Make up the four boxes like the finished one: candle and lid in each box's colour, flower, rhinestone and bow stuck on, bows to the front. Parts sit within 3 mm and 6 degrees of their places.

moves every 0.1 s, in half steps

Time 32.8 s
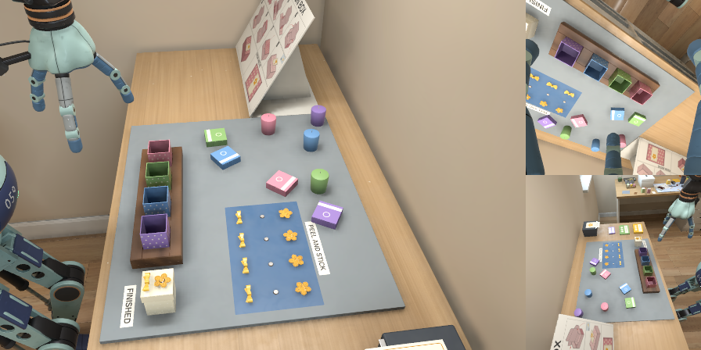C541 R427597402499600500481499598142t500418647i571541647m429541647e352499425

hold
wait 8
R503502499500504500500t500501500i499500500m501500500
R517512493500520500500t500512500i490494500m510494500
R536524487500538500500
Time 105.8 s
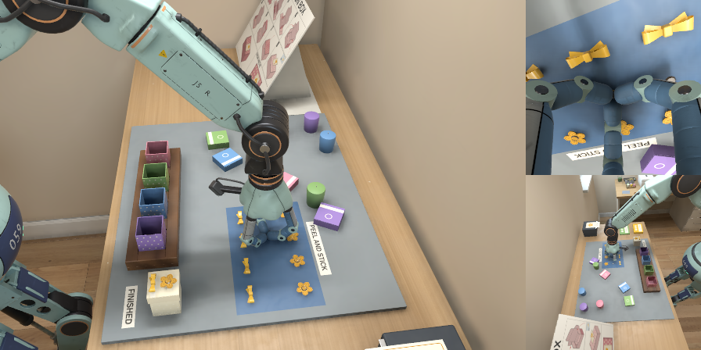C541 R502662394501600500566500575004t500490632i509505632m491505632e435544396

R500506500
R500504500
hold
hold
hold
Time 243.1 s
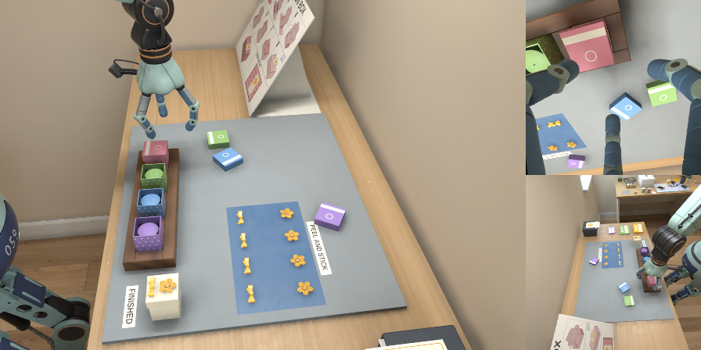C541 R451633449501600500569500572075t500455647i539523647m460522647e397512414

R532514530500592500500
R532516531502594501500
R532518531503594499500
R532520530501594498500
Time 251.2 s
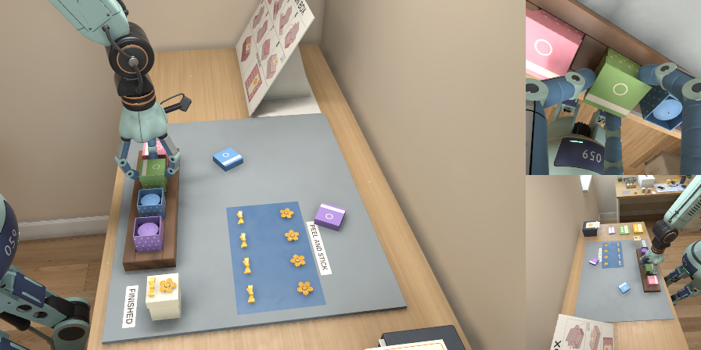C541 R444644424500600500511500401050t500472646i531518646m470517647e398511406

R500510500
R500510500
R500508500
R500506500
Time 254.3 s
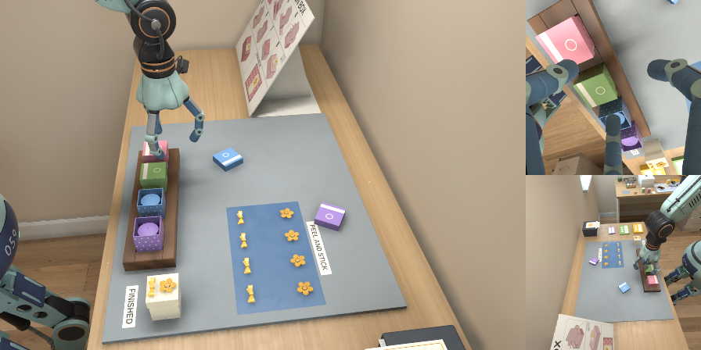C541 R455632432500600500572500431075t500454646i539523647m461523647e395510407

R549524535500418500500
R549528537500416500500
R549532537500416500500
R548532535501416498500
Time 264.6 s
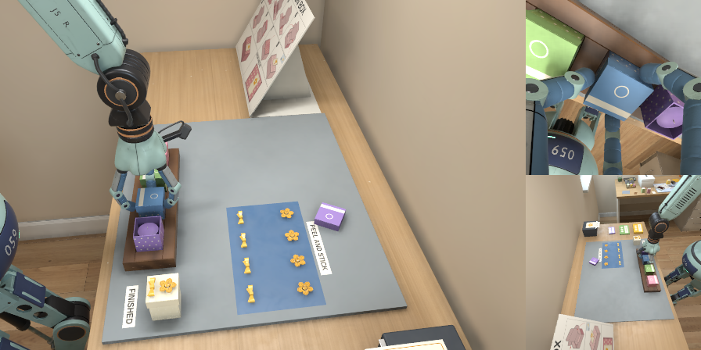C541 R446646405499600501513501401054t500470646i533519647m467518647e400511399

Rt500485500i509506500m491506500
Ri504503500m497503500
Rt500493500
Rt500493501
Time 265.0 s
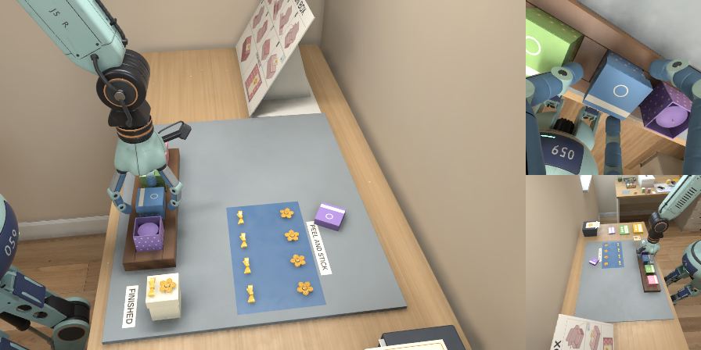C541 R446646405499600502512502401073t500459646i540523647m460523647e400511399

Ri499499500
Rt500493501
R499500502498500499500t500492501
R501478503
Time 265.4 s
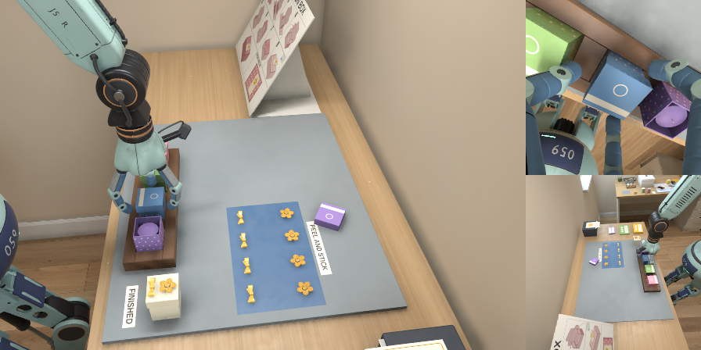C541 R446646405499600502512502401074t500456647i539523647m461522647e400511399

R503448503t500493500
R516444501500504500500
R535460501500508500500t500500499
R573482501500514500500t500504500
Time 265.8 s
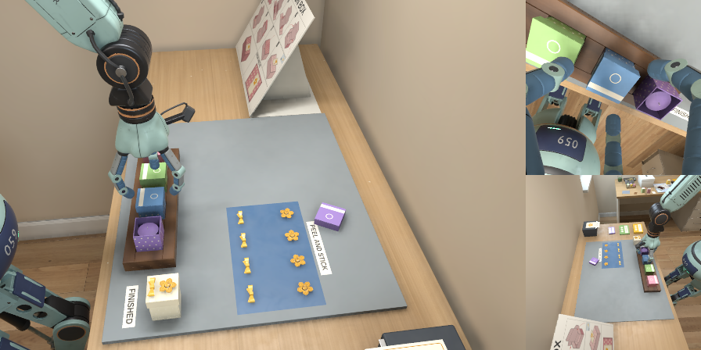C541 R450636405500600501510501400078t500450647i539523647m461522647e394508398

R607498501501518498500t500505500
R626510501503522499500
R630518501503522499500
R632524501501522498500
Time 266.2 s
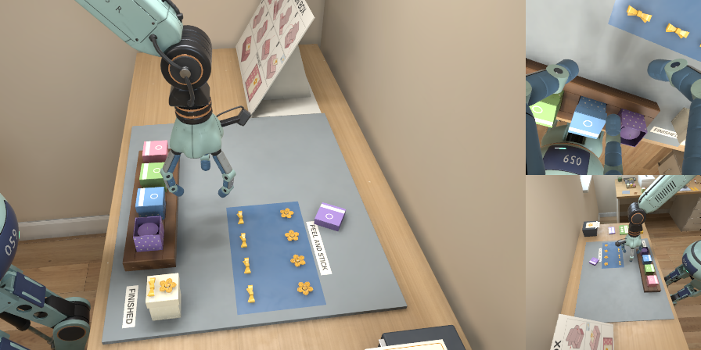C541 R476637406500600502494502400075t500454647i539523647m461522647e410518399

R632524501501524496500
R632522501501524496500
R633522499501522496500
R633524499501522496500
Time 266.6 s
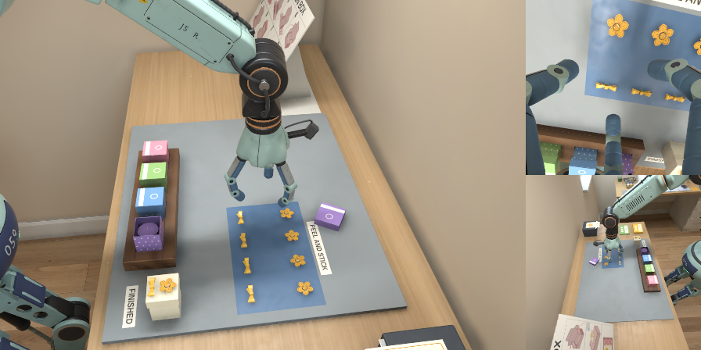C541 R504642406501600503477503403075t500455647i539523647m461522647e429537399

R630524501501522496500
R613524501501520496500
R592528503501516496500
R567528501501512496500
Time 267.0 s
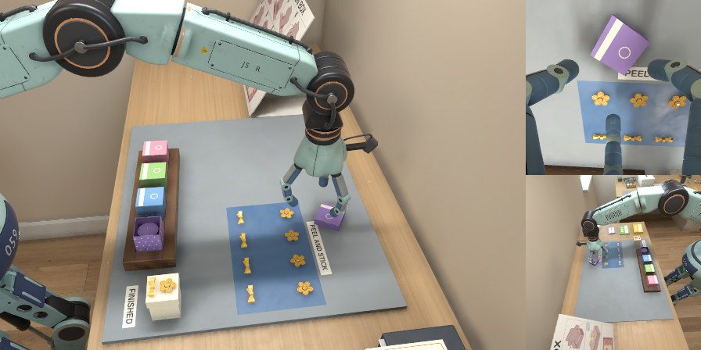C541 R529647406502600503463504407075t500455647i539523647m461522647e443565398

R538524500
R515516501
R504506501499500497500
hold
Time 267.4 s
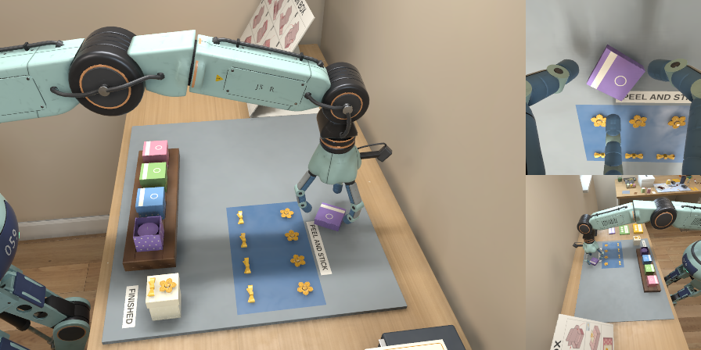C541 R534651406504600503461504408074t500455647i539523647m461522647e446576398

hold
hold
R504508501
R505518504501502498500
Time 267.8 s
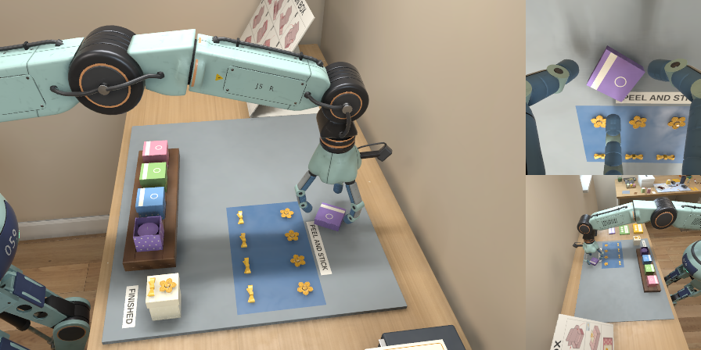C541 R534651406504600503461504408074t500455647i539523647m461522647e446577398

R503526503
R502526501
R500524500
R500516500
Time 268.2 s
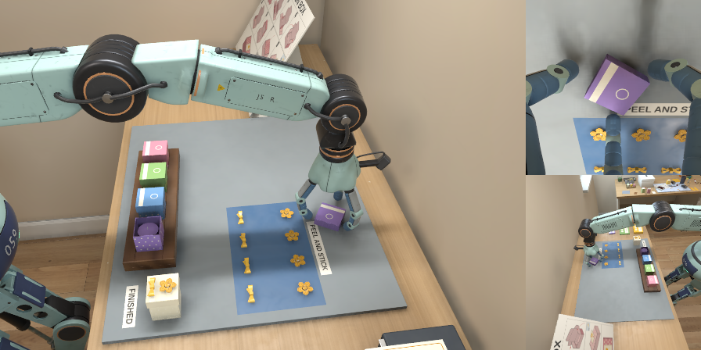C541 R535656406505600503460505408074t500455647i539523647m461522647e446580399

R500508500
hold
hold
Rt500505500i496497500m504498500
hold
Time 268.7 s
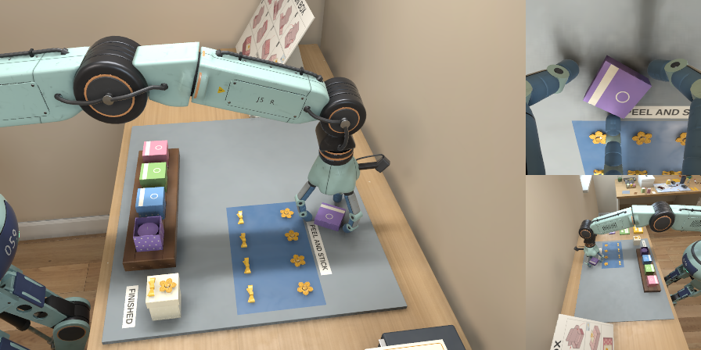C541 R534657406505600503460505408073t500455647i539522647m461522647e446580399

Rt500505500i495498500m504498500
Rt500505500i495498500m504498500
Rt500505500i495498500m504497500
Rt500505500i495497500m504497500
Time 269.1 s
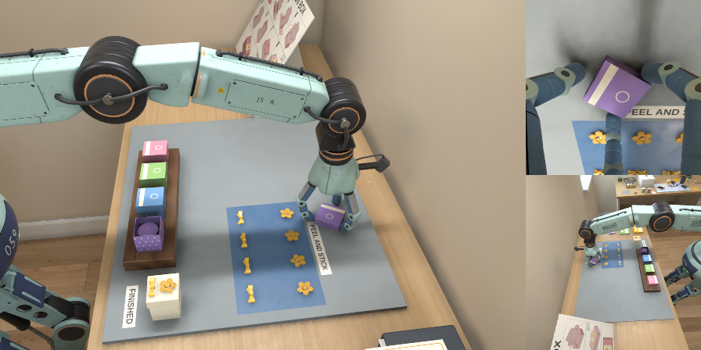C541 R534657406505600503460505408061t500462647i533519647m466520647e446580399

Rt500505500i495497500m504497500
Rt500505500i495497500m505498500
Rt500505500i500500499m500501500
Rt500505500m500501500
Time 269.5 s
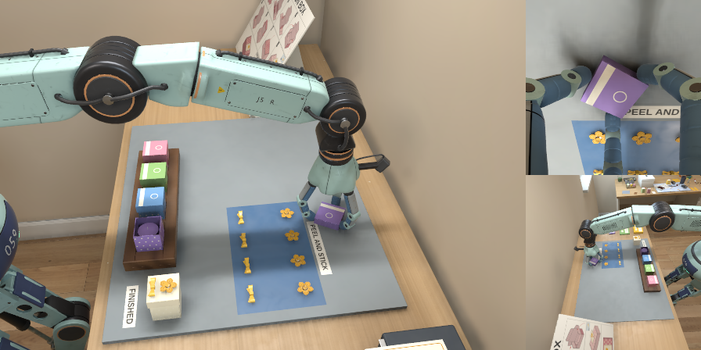C541 R534657406505600503460505408054t500468647i531517647m467518647e446580399

Rt500505500
Rt500501500i498499500m502499500
Rt500503499i493496499m507496499
Rt500504498i491495498m509495498
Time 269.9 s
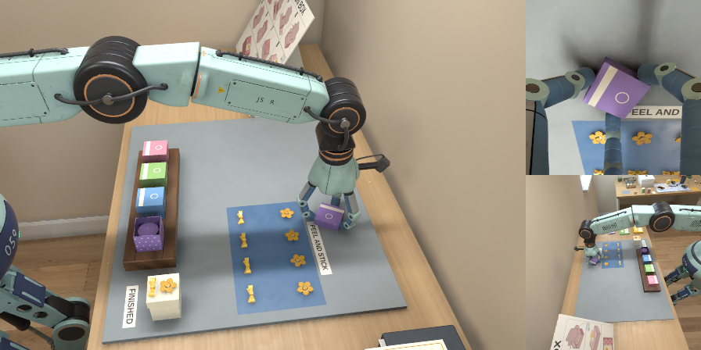C541 R534657406505600503460505408051t500471647i530517647m468518647e446580399

Rt500506498i491495498m509495498
Ri492496498
hold
hold
R496490499500496500500
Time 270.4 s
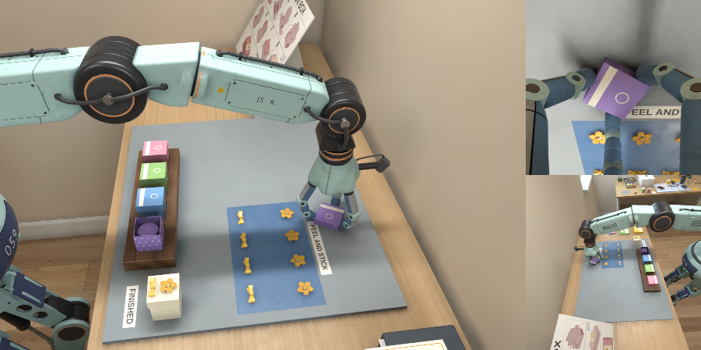C541 R534657406505600503460505408050t500472646i530516646m468517647e446580399

R487478496500488500500
R463470490500472500500
R438466484500454500500
R418468480499444502500
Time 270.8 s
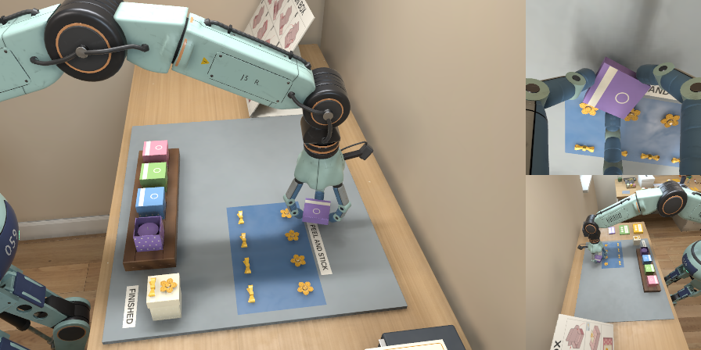C541 R525651404504600504485505401050t500472646i530516646m468517647e442562398

R409472476499438502500
R407476476499436502500
R406474478499436502500
R406474478499436502500
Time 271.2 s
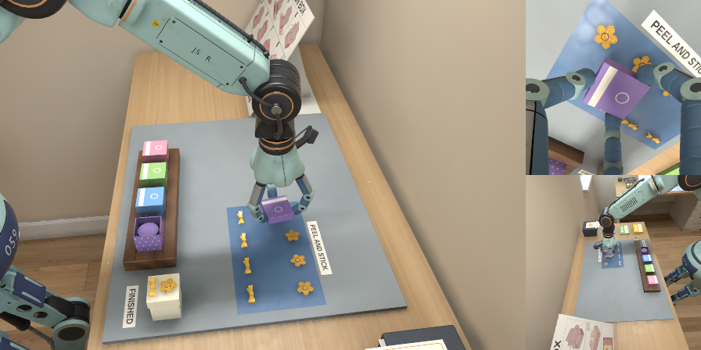C541 R505645399502600506532505405050t500472646i530516646m468517647e431539395

R409476476499436502500
R407476476499436504500
R408476478499436504500
R408474478499436502500
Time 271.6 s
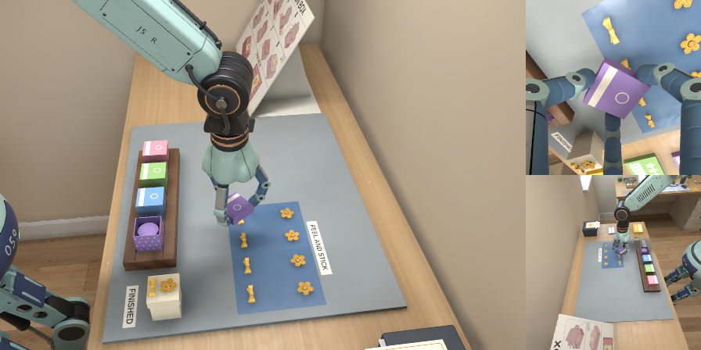C541 R487640395500600506568504427050t500472646i530516646m468517647e419525393

R407474476499436502500
R409476476499436504500
R409476476499434504500
R407480476499436504500
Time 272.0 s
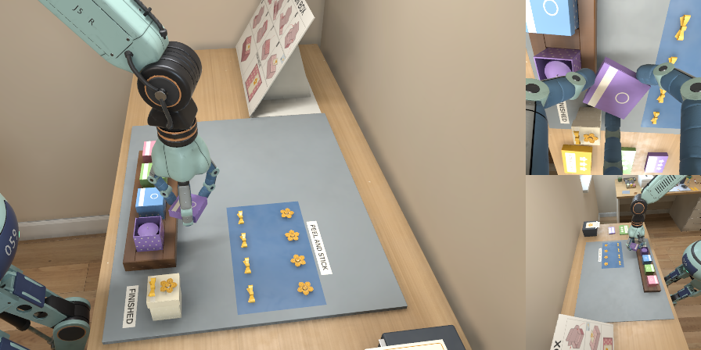C541 R464634389497600504596504473050t500472646i530516646m468517647e405514392

R409488476499438502500
R426502482499448502500
R446512486499460504500
R469518492499476502500
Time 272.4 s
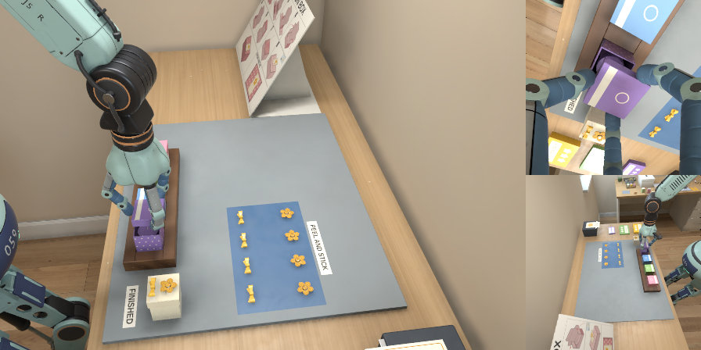C541 R449635386495600503600505508050t500472646i530516646m468517647e396508391

R486520498499488502500
R496512499
hold
R500500500
hold
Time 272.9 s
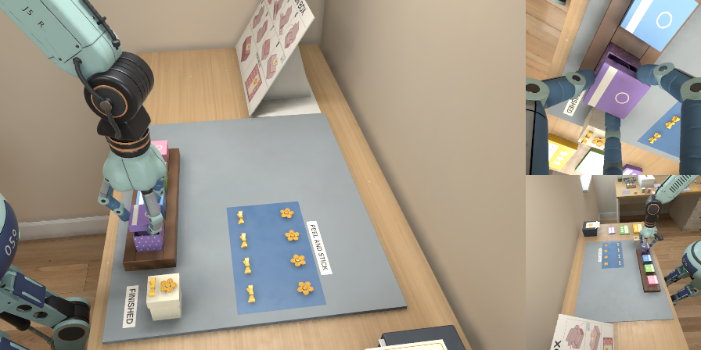C541 R448637385494600502599505511050t500472646i530516646m468517647e396509391

R500502500499500497500
R497504503496500494500
R496506507493502489500
R496508507492502487500
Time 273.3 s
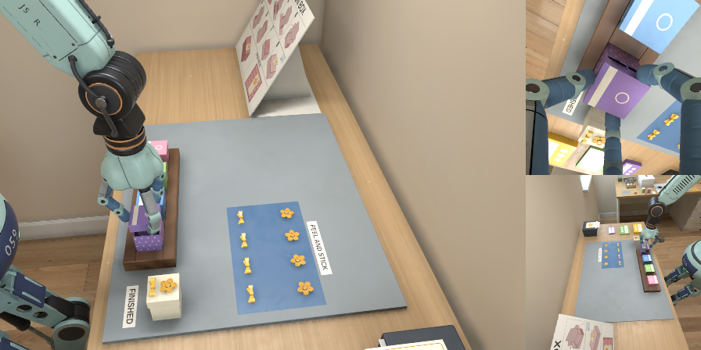C541 R448638386500600498600500510050t500472646i530516646m468517647e395508392

R494508506492502487500
R494508504493502489500
R497510503493500489500
R499510502
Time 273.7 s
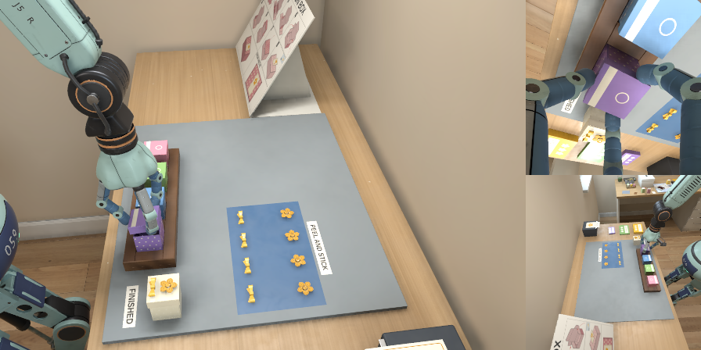C541 R447641387508599493599493509050t500472646i530516646m468517647e393507394

R499508502
R503506497t500504499i491497498m509497498
R506504496
R506504494504500506500
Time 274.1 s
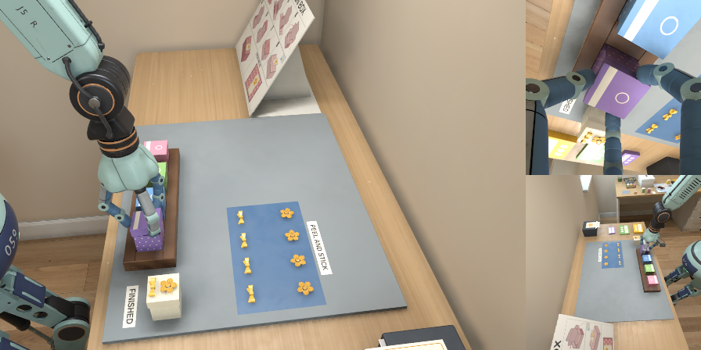C541 R448642386508599493599493509050t500472646i530517646m468518647e394508394

R504506495509500511500
R503508497510500514500
R503508497510500514500
R503508499509500511500
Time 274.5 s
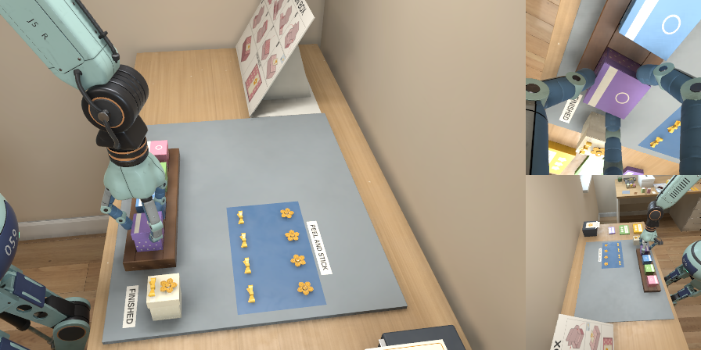C541 R448643386498600501600502509050t500472646i530517646m468518647e399510392

R502508501
R500510500
R500510500
R500510500
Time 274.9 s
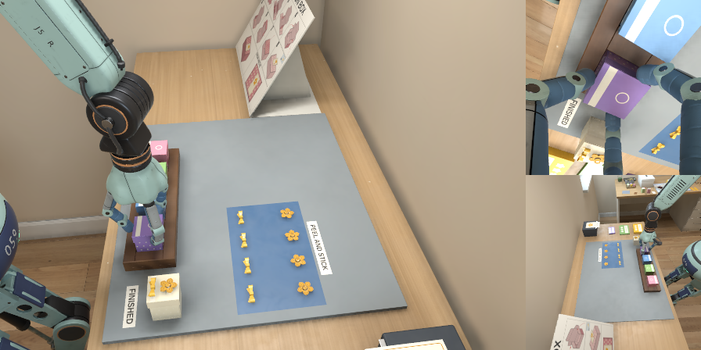C541 R448645386497600502600503509050t500472646i530517646m468518647e401512391

R500508500
R500506500
hold
R500500500
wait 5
Rt500502500i495498499m505498499
Rt500501500i499500500m501500500
Rt500498500i502501500m498501500
Rt500496500i503502500m497502500
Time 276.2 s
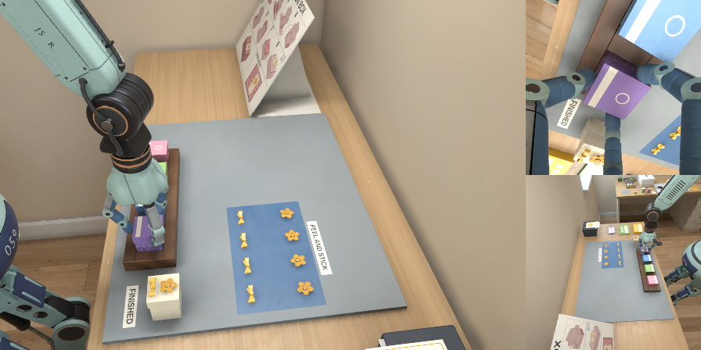C541 R448645386497600502600503509051t500472647i531517647m468518647e402512391

Rt500490500i505504500m495503500
R500500500t500491500i505504500m495503500
Ri501501500m500501500
Rm502499500
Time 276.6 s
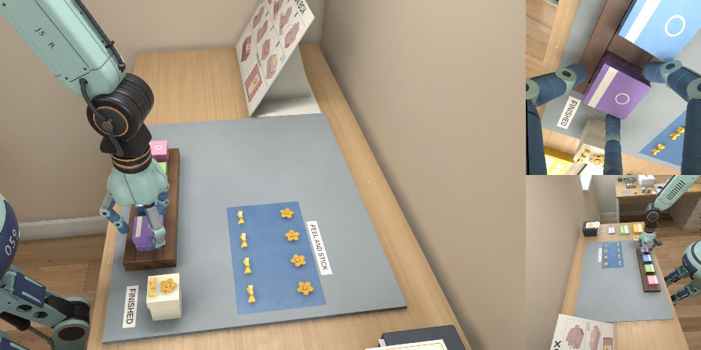C541 R448646386497600502600503509065t500462647i535520647m463521647e402512391

Rm503499500
hold
R502488501
R504462499502498501500
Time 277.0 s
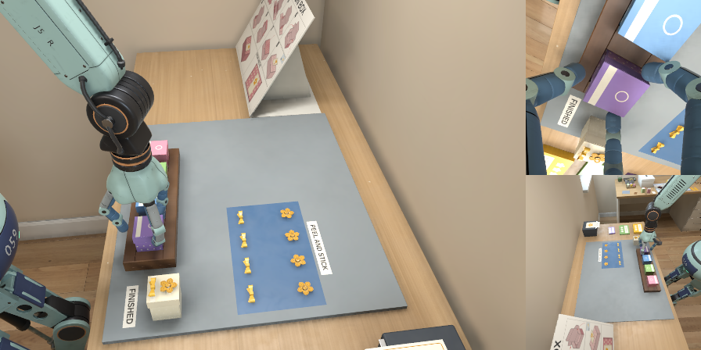C541 R448645386496600502600503509063t500461647i534519647m465520647e401511391

R519448494500490500500
R542456487500482500500
R570472479500474500500
R596494470498464499500
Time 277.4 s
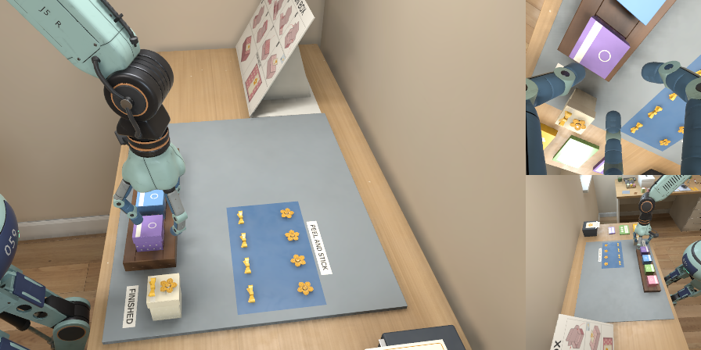C541 R460635383496600502597503525063t500461647i534519647m466520647e400511390

R612510465499458497500
R617522465499456497500
R619530465499454497500
R619534463499454497500
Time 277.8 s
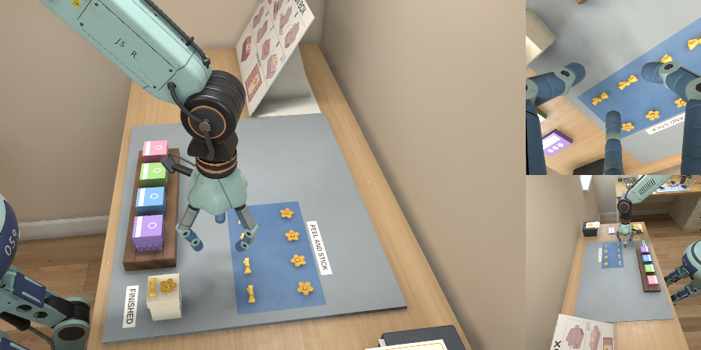C541 R485640375496600501583503556063t500461647i534519647m466520647e417524386

R617534465499456496500
R617534463499456496500
R612536465499458496500
R603542469499462496500
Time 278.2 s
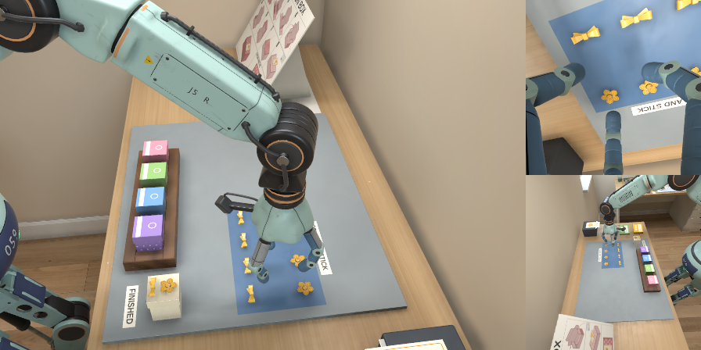C541 R510647367498600500561501579063t500461647i534519647m466520647e433544381

R580540476499472496500
R544532487499484497500
R516518495499494497500
R503508499
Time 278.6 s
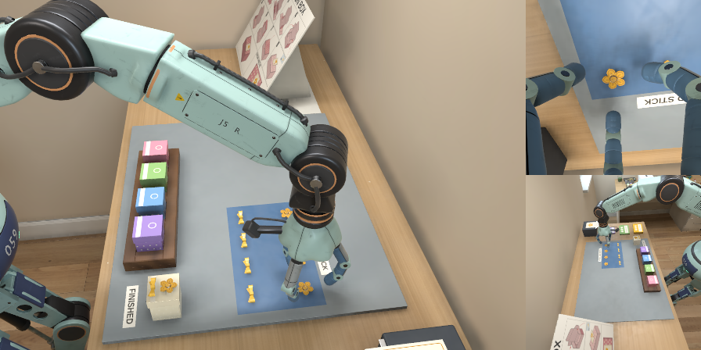C541 R518653364499600499552501585063t500461647i534519647m466520647e440558379

R500502500501500498500
hold
hold
Rt500511500i491495500m510494500
Rt500512500i490494500m511494500
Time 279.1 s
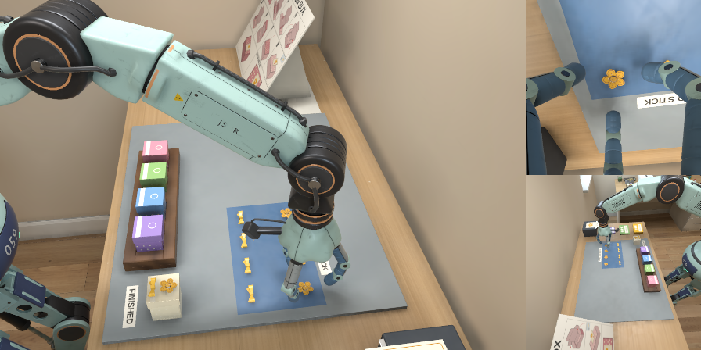C541 R518653364500600500552500585062t500461647i534519647m466520647e440558379

Rt500508500i493496500m507496500
Rt500508498i489494497m511494497
Rt500502500i497499500m503498500
Rt500508498i490495497m511494496
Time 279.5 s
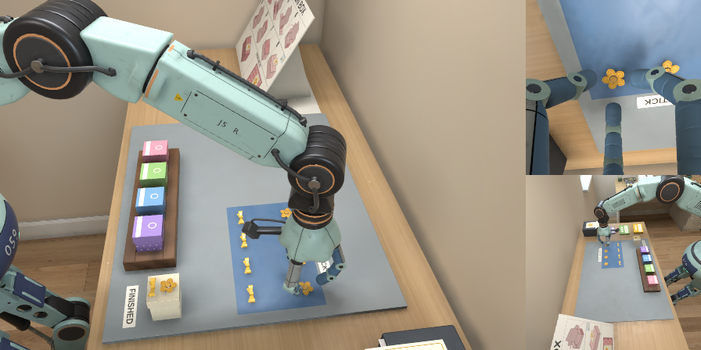C541 R518653364500600500552500585034t500474646i522512645m479512646e440558379

Rt500499501i501501501m498501501
hold
hold
R500502500
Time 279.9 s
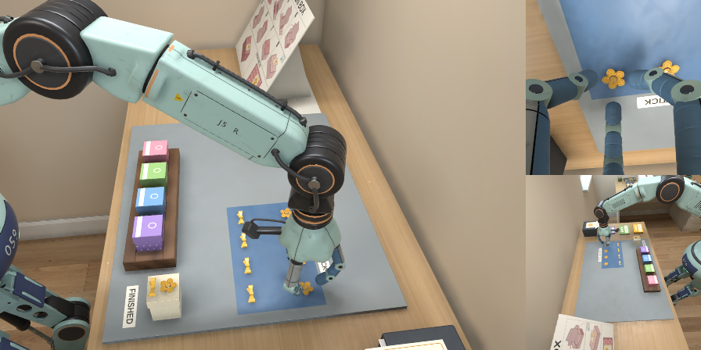C541 R518653364500600500552500585035t500474647i522513646m478513646e440558379

R502506501
R504510501501500498500
R504512501
R500512500
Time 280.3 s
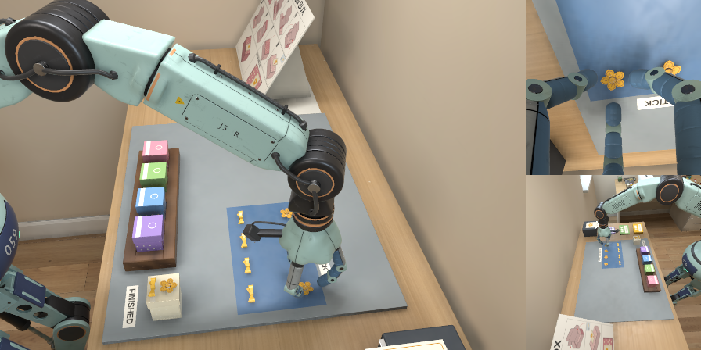C541 R519655365500600500552500585036t500474647i522513646m477513647e440559379

R500512500
R500512500
R500510500
R500510500
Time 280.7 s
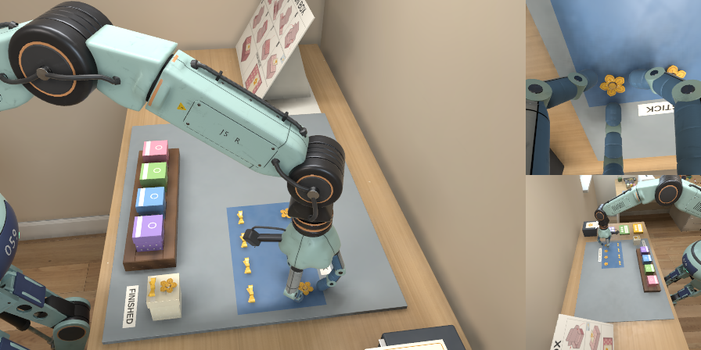C541 R519657365500600500552500585036t500474647i522513646m477513647e441560379

R500512500
R500512500
R500500500
Ri501500501
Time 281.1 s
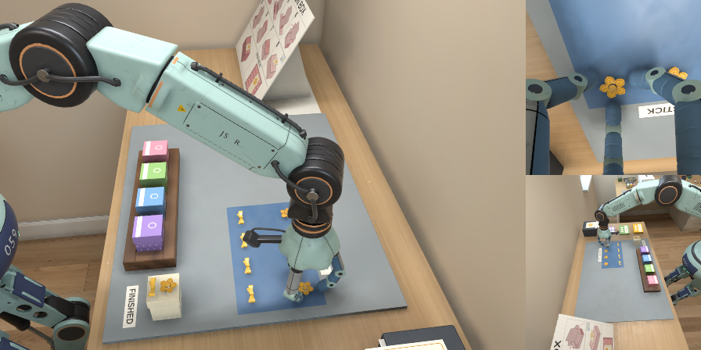C541 R519658365500600500552500585037t500474646i522513646m477513647e441561379

hold
hold
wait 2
Rt500505500i496497500m504497500
hold
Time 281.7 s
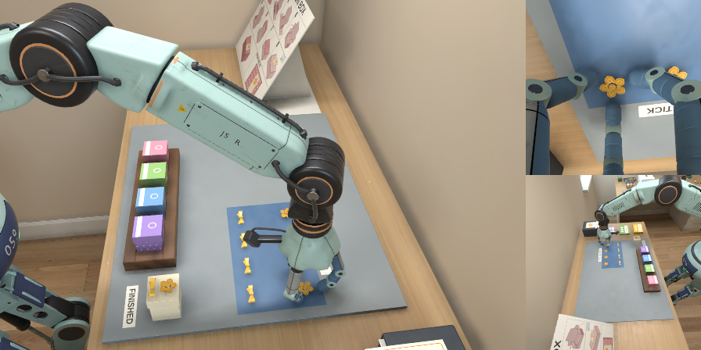C541 R519658365500600500552500585036t500474647i522513647m477513647e441561379

Rt500505500m504497500
Rt500505500i496498500m505498500
Rt500505500i496498500m505498500
Rt500505500i496498500m505498500
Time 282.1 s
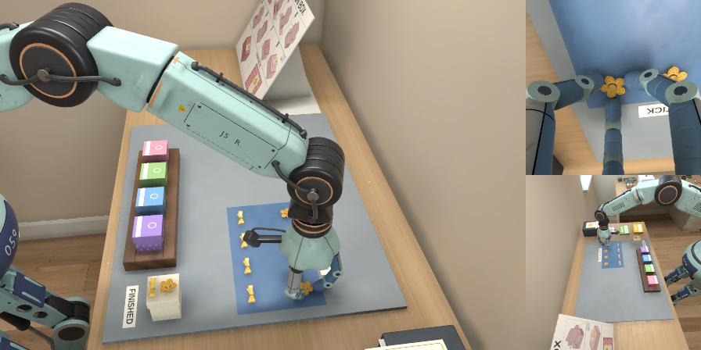C541 R519658365500600500552500585023t500481647i517510647m483510647e441561379

Rt500505500i496498500m505497500
Rt500503500i496498500m501499500
Rt500502499i497499499m503498499
Rt500505497i494496496m507496496
Ri494496496m508495496
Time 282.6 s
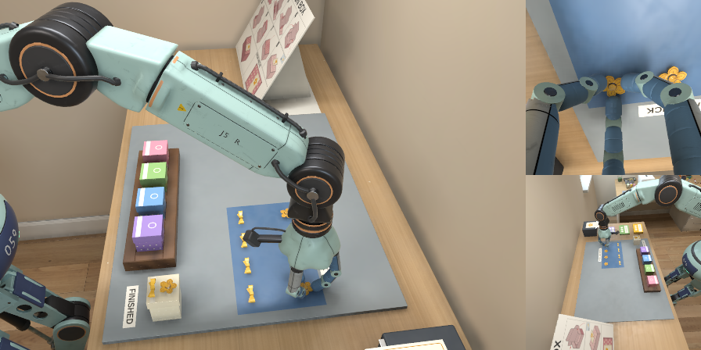C541 R519658365500600500552500585016t500485646i514508646m486509647e441561379

Rt500506498i494496497m508495496
Rt500503499
hold
hold
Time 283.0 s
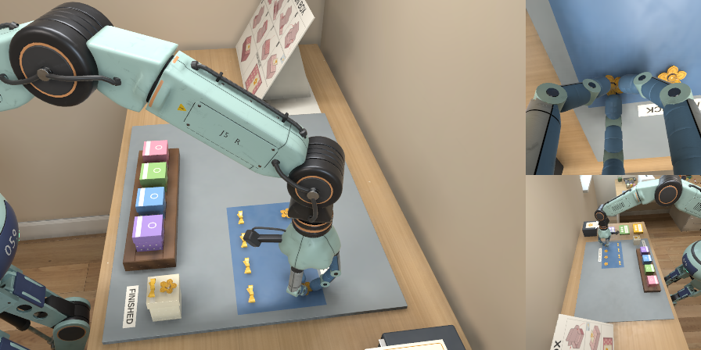C541 R519658365501600500552500585011t500488645i513507645m488507646e441561379

R494492500500502500500
R482480505500508500500
R451466515500520500500
R420460526500530500500
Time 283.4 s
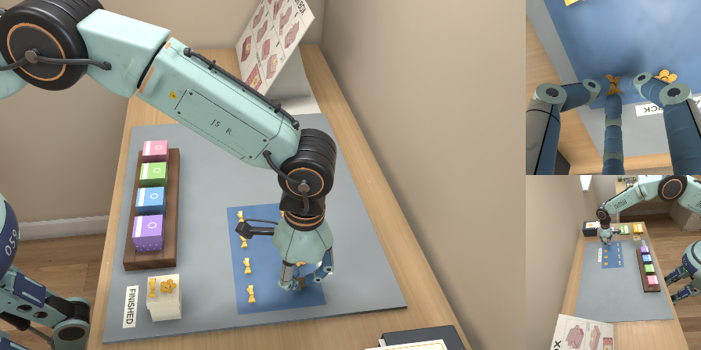C541 R514654366501600500559500581011t500488645i513507645m488507646e437552380

R399458532500538500500
R388462535501542503500
R385464536501544503500
R384464538501544503500
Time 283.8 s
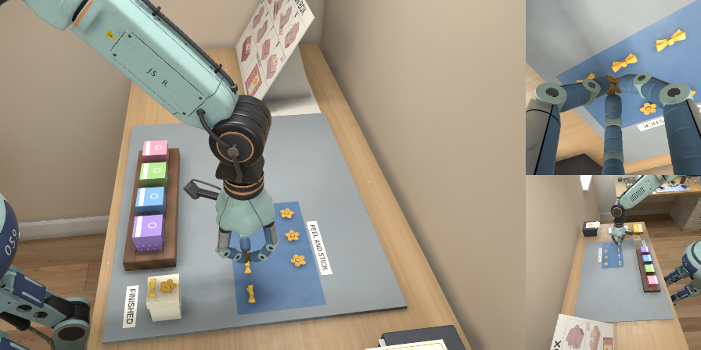C541 R491646373501600500580499560011t500488645i513507645m488507646e423530385

R385466536501542503500
R383466537501544503500
R385466536501544503500
R391468536501542503500
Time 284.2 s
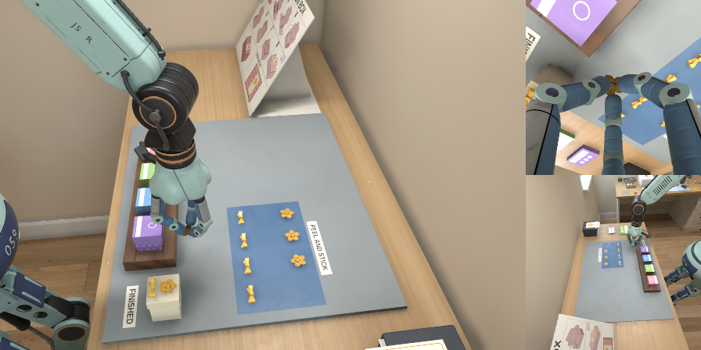C541 R468639380501600500594499535011t500488645i513507645m488507646e405514390

R413482528501532503500
R439498520499522502500
R469508511499514502500
R490508505
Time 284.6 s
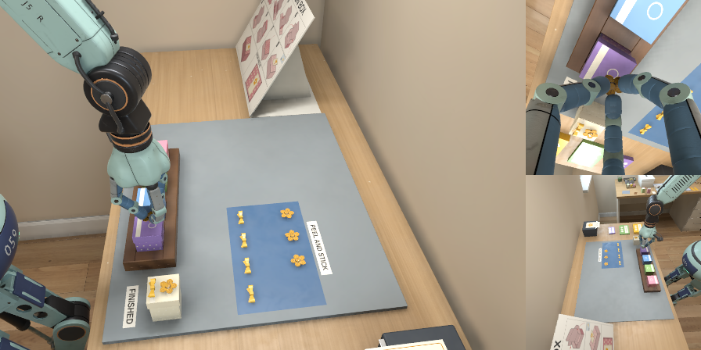C541 R451637386501600499599500513011t500488645i513507645m488507646e395508392

R497506501
hold
hold
hold
